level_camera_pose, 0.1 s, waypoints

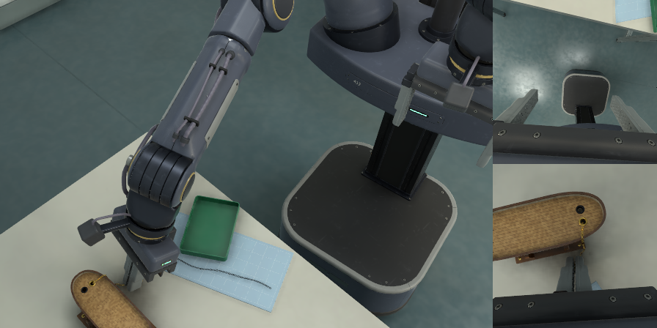R -173 731 334, -30 93 -23, -62 0 78, 2. L 266 507 441, 0 100 0, -80 0 60, 110. Camera 1598, 1 79 61, 100 -1 0
R457683333470593477438500578002 L566627360500600500420500560110

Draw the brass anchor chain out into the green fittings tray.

R456677333471593477438500578000
